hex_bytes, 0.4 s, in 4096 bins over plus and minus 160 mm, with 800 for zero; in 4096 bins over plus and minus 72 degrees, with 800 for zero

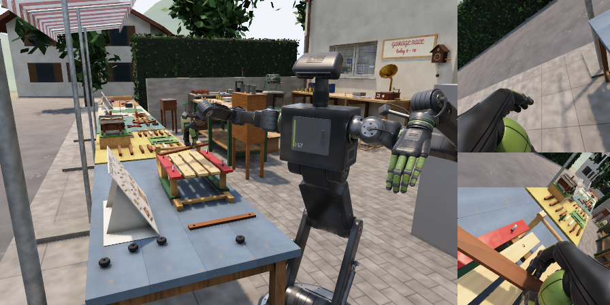R -193 366 1543, 0 100 0, -66 -1 75, 23, tips 14 27 124, 24 64 126, 6 65 125, -10 43 56, -22 41 51. L 445 280 776, 0 100 0, 70 0 72, 96, tips 15 12 123, 21 -106 124, 4 -106 125, -13 -107 122, -28 -104 102. Base. Camera 592, 0 25 97, 100 0 0

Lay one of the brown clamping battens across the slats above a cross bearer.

56BB5481F8017F799EEBB8008008008008008008008008008008008008008008008018047FF800800800000800800800800800800800800800800800800800800800800800800
